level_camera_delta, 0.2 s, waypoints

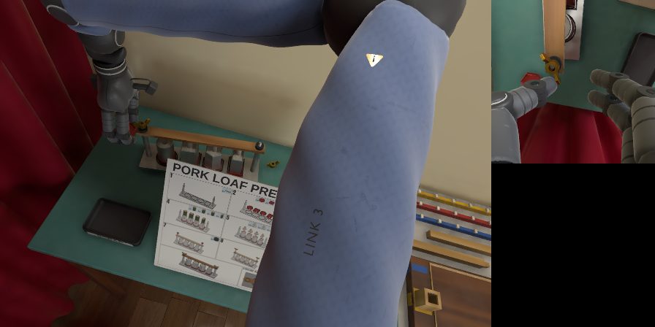R -210 611 485, 0 100 0, -9 0 -100, 42, tips 0 -33 176, 15 32 178, -15 32 178. Base. Camera 1608, 11 83 55, 99 -13 0

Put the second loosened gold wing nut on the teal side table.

R500501501500500500499t500500500i500500500m500500500 B500500500
